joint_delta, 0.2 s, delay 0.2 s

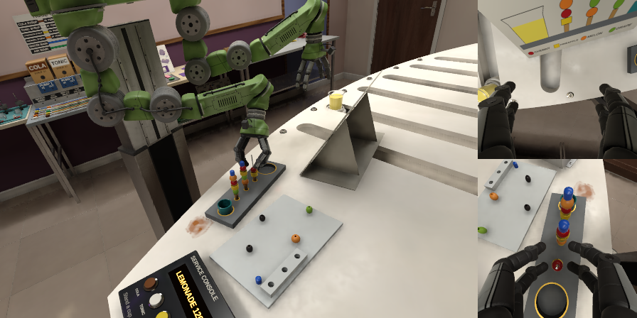R joints -48 -9 77 27 91 148 -31, 412 2 97, 11 -53 -84, -98 -19 0, 34, tips 18 -25 146, 18 25 146, -18 24 146, -18 -24 146. L joints 34 -6 95 29 75 -164 115, 447 442 241, 0 0 -100, -28 -96 0, 126, tips 18 74 147, 18 -74 147, -18 -74 147, -18 74 147. Torso joints 829. Base. Camera 881 -604 595, -55 65 -52, 80 58 -14

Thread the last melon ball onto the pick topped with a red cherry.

R534494612439450533401501t500500500i500500500m500501500r500499500 L500501500499500500500500 B500500500
